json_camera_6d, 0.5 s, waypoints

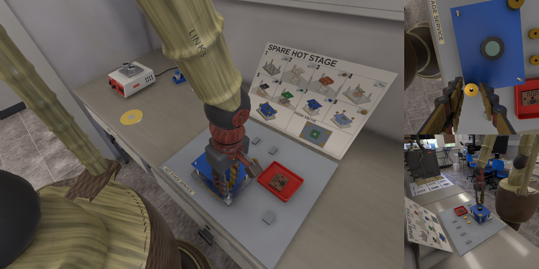R 71 137 553, 10 68 73, 78 -51 36, 31. Base. Camera 615, -10 -68 -73
{"arm": {"position": [0.071, 0.137, 0.553], "rotation": [-0.615, -0.536, 0.579, 0.783, -0.506, 0.363], "gripper": 0.031}, "base": [0.000, 0.000, 0.000]}

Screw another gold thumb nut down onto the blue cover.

{"arm": {"position": [0.071, 0.137, 0.553], "rotation": [-0.925, -0.205, 0.320, 0.366, -0.706, 0.606], "gripper": 0.031}, "base": [0.000, 0.000, 0.000]}
